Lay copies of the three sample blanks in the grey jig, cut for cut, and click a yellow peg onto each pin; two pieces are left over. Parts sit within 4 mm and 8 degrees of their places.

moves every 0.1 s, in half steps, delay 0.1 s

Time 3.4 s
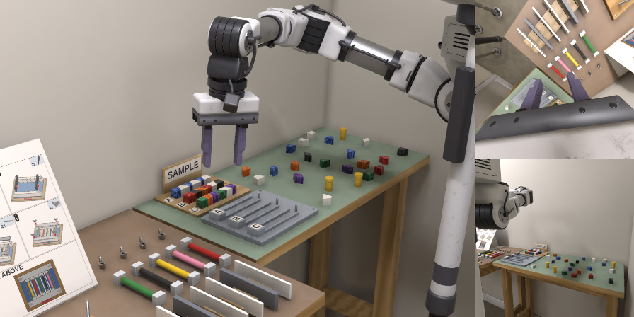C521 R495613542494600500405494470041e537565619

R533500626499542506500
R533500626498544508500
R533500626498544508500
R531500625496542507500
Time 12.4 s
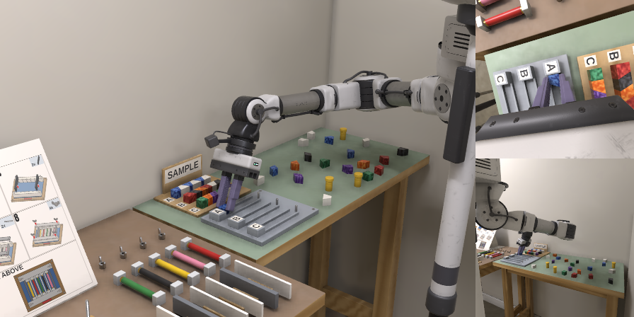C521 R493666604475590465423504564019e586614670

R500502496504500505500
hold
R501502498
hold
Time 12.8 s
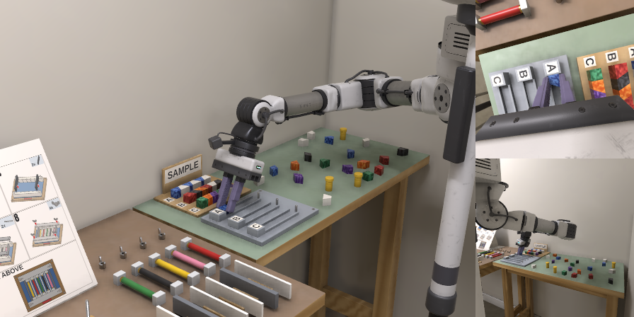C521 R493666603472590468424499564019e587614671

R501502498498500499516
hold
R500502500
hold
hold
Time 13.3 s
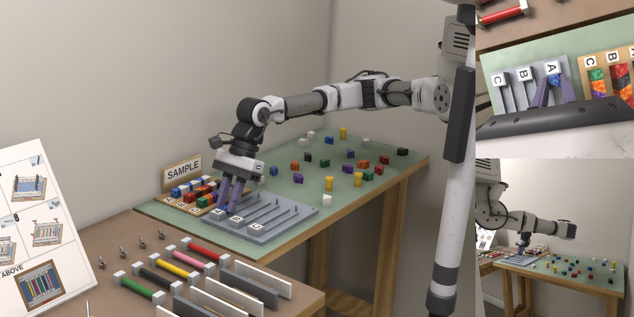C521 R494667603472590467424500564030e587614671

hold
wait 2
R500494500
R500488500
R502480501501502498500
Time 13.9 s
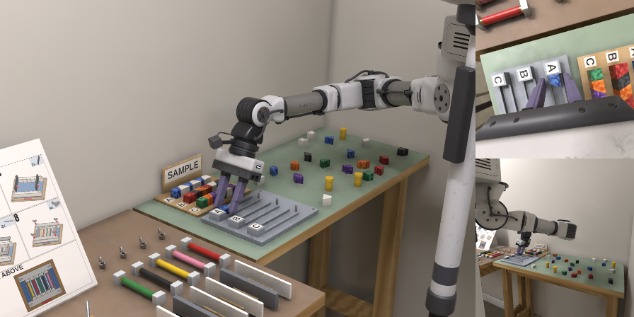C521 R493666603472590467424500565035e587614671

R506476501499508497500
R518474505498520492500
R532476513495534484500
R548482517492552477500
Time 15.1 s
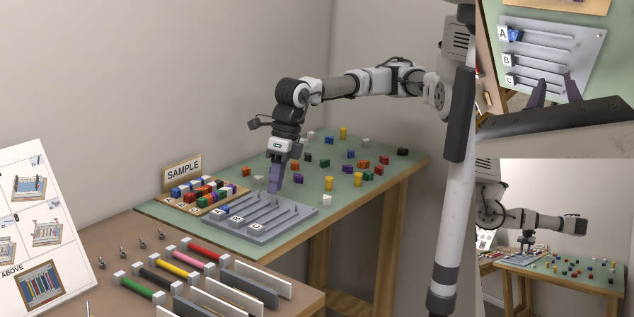C521 R524659614485597483537521590035e605606677

R571502524500584479500
R571500524502586480500
R570502526504586481500
R570506526505584482500
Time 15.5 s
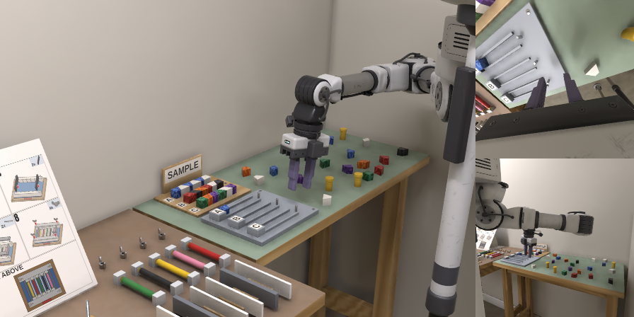C521 R539659620491599491585512551035e616604678

R567508524506580485500
R560510520506570490500
R548512517505558491500
R531514510504540493500
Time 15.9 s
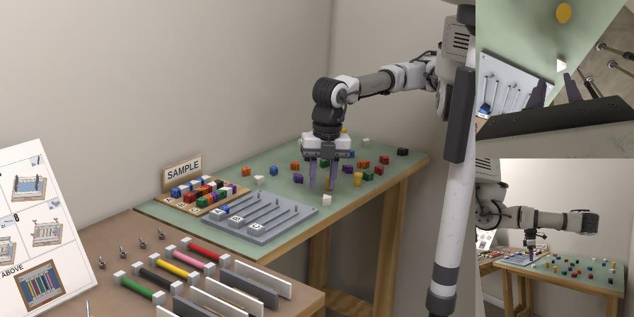C521 R553661624498600498600502499035e627602678

R518512505504522497500
R508506502
R503502502500502500500
R500502500
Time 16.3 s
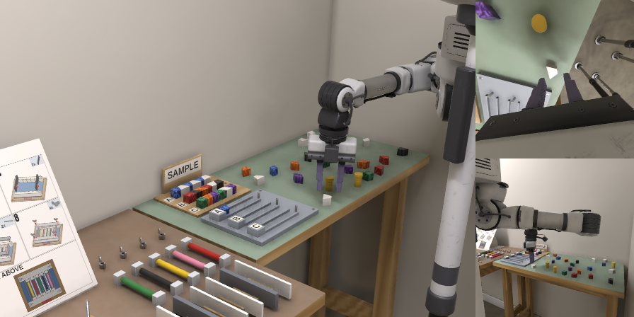C521 R556663625499600500599501484035e631603678

hold
hold
hold
R499512502e501512498
R496522503501502498500e496516500
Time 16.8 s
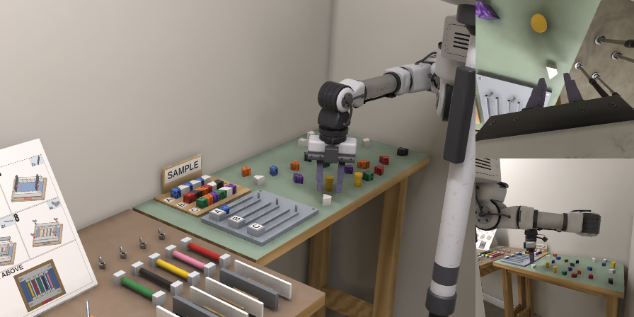C521 R556663625500600500599500484035e631603678

R496532503
R496534503500502500479
R499524502
R500512500
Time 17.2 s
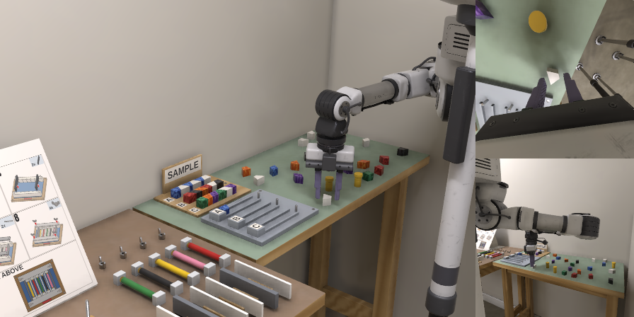C521 R555669626500600500598500483035e630606677

hold
R500502500
hold
R500502500500500500494
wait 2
R500494500
R500484500
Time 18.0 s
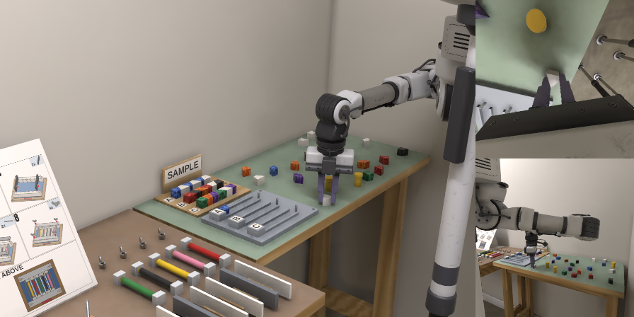C521 R555670626500600500598500482019e630607677

R498468499500496500500
R492458498500490500500
R482456495498478499500
R472460493499462497500
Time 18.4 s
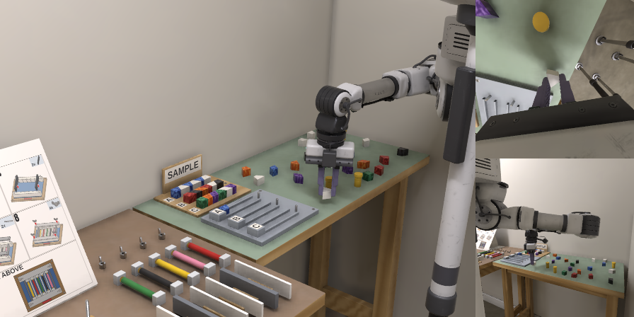C521 R555665626500600500599500486019e629604678

R457470487499444497500
R445482483497430498500
R439492482496420500500e428496498
R436498483496416500500e427500496
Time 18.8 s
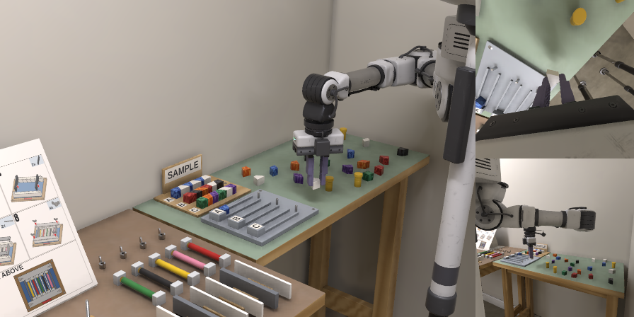C521 R546658623502600499597499524019e617599679

R436500480496414500500e426500493
R433500481496412500500e426502489
R435500482496412500500
R436500480495414502500
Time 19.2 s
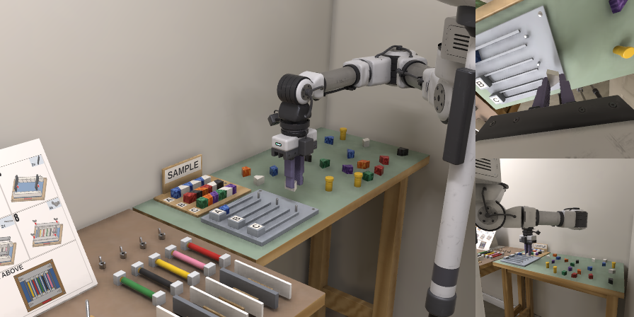C521 R533658619504600497565500576019e602599677

R436500480495414502500
R435500482495414502500
R435502482493414501500
R436502480492414502500e441510474
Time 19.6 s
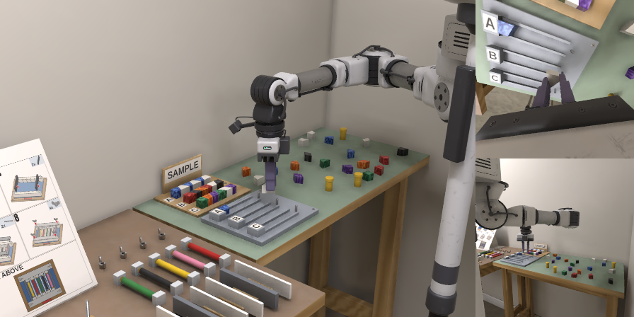C521 R519658615506600496507504600019e587598673

R437504481492414502500e444514473
R441506483494418503500e447510473
R447508484494430503500e453506474
R457508487494442503500
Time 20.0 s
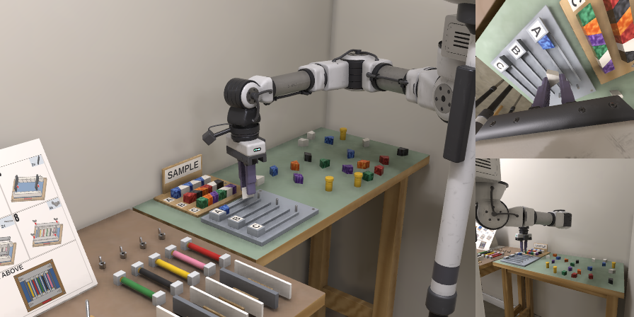C521 R506659611508600494448509585019e575600668

R473512492496460503500
R484510496497478501500
R492506498
R498502499500498500500
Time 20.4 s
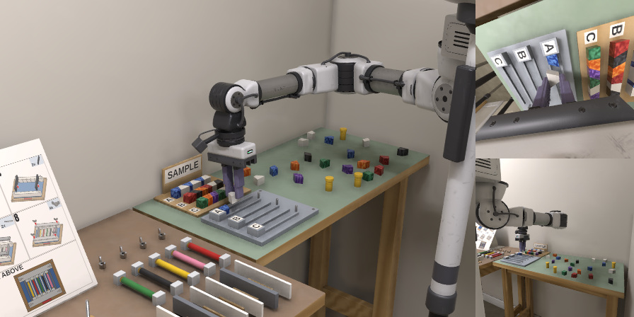C521 R499661609508599493424511565019e569601664

hold
hold
R500502500
hold
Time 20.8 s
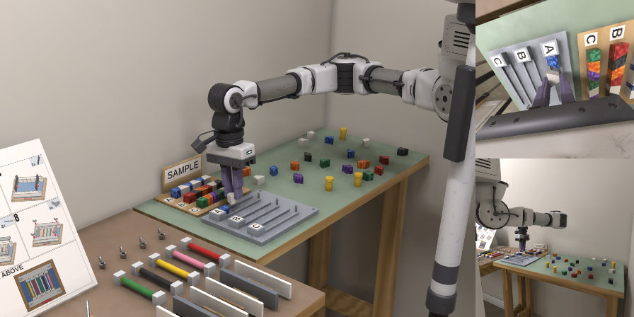C521 R499661609508599493424511564019e569601664

hold
hold
R500506500497500501500
R502514501
R501518503497500498500
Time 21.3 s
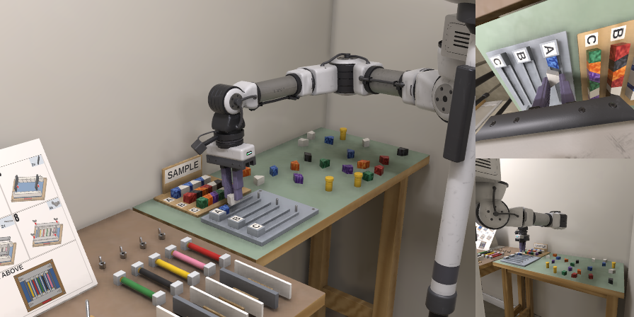C521 R499662609508599493424511564019e569602664

R501518503496500495500
R499516502
R498512499
R495508502502500501500
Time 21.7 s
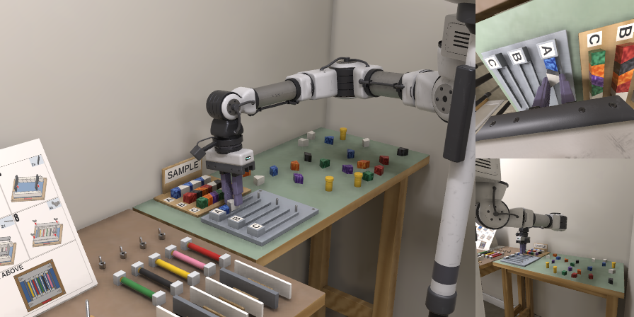C521 R499666609510599490424514563019e569604664

R494504503503500504500
R494506499509500509500
R496506495512500516500
R497506496512500516500
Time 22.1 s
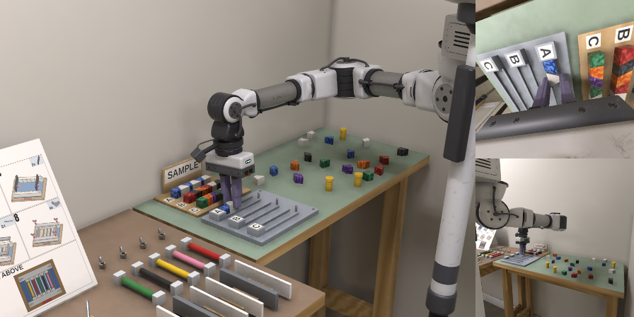C521 R498667609508599493424510564019e569604664

R499504497508500511500
R501502498504500505500
hold
hold
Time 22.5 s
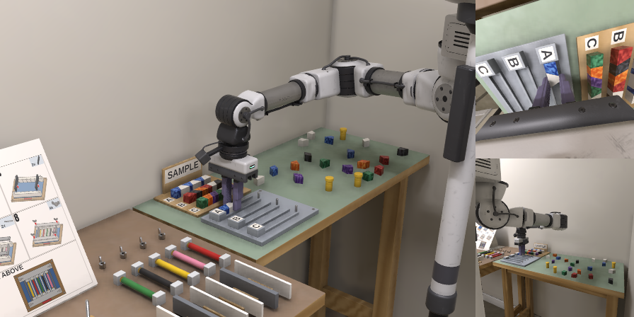C521 R498667609499600499423500564019e570603665

hold
R500502500500500500516
hold
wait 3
R500498500
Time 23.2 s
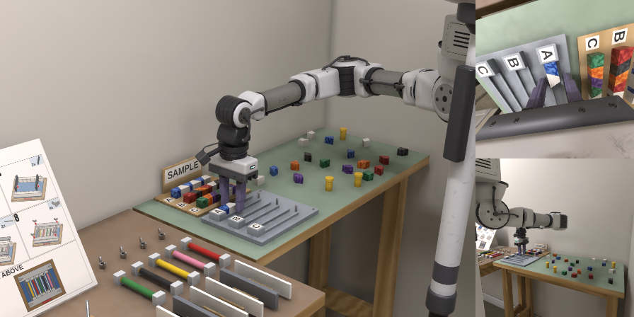C521 R498668609499600499423500564035e570603664

hold
hold
hold
R500494500
R500488500
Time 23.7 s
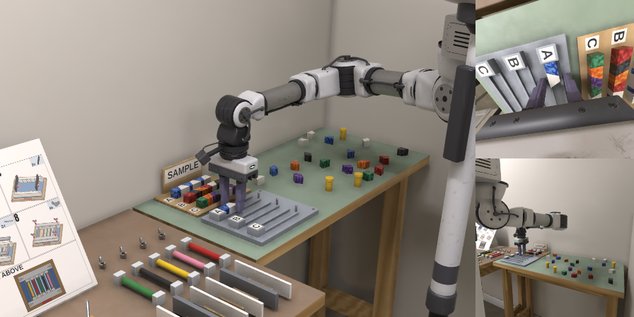C521 R498667609499600499423500564035e570603664

R503480504
R507474513502496501500
R516470532503490502500
R528472552503482504500
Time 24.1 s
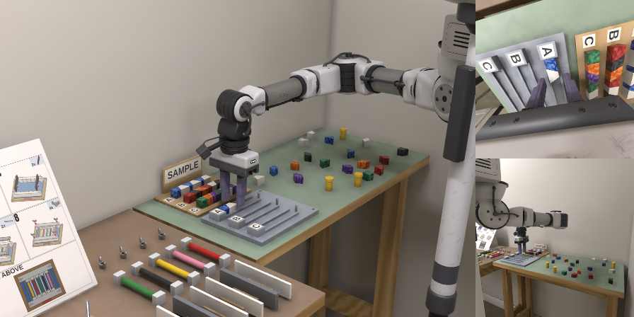C521 R499664610499600500423499563035e571601665

R543480579504474505500
R555488599509466505500
R563496613510462506500e612488542
R567500618510460506500e618492534
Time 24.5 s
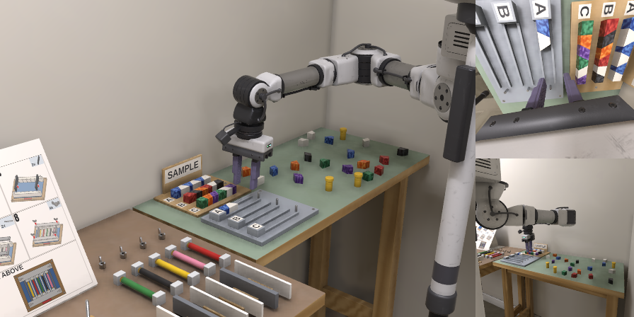C521 R505659622496600502414495551035e585596673

R568500620511460504500e619490525
R565498621511460504500e617486517
R566500619512460502500e617488508
R566500619512460502500
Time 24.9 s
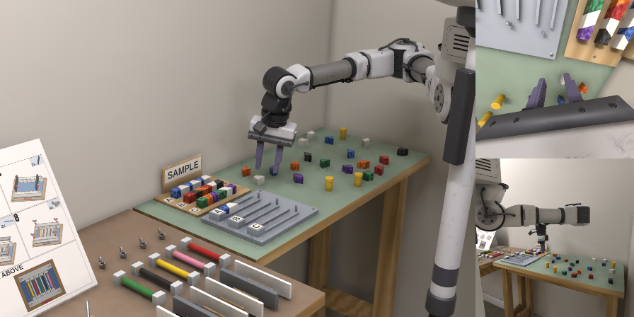C521 R521659650489599509403487520035e611594679

R566500619512460502500
R566500619515462502500
R566502619515462502500
R566500619515460502500
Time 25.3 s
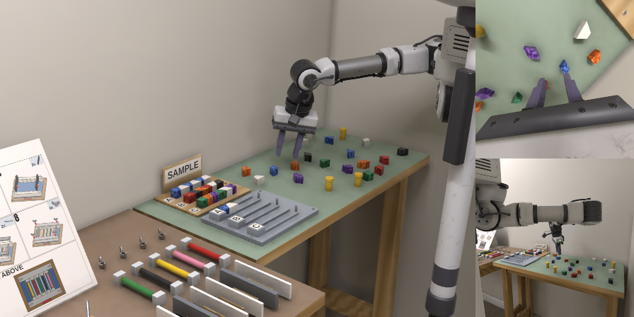C521 R535659676483598515402485490035e634591677

R566500619516460500500
R566500619518462501500
R565500621519462499500e557510479
R566502619519462499500
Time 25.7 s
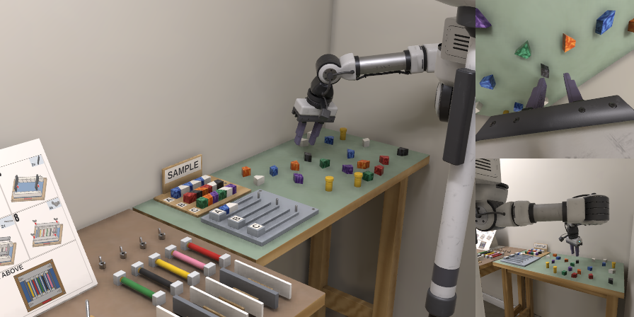C521 R549659701477595520409486461035e650590673

R565504617519462499500
R563508613517464498500
R555508599517468498500
R543510579515474497500
